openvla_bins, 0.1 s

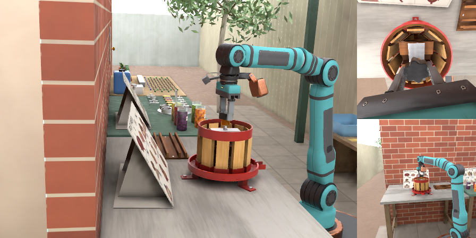R 178 -14 1597, -4 97 24, -34 -23 91, 50. Camera 594, 4 -97 -23

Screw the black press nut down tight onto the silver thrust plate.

128 130 129 128 128 128 91
